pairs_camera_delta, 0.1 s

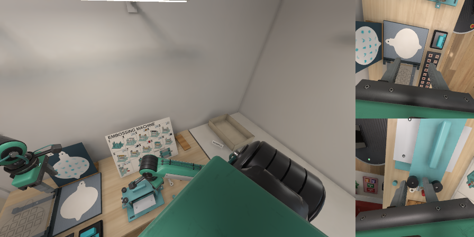R -122 353 669, -1 74 67, -75 -45 49, 33. L -497 246 493, 0 75 66, 43 60 -68, 59. Base. Camera 844, 0 -75 -66

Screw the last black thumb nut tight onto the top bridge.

R: position x=-2 y=+1 z=-1 rotation rx=-0.3 ry=+0.2 rz=+0.2 | L: position x=-1 y=+0 z=+0 | base forward=+0 left=+0 turn_left=+0.0
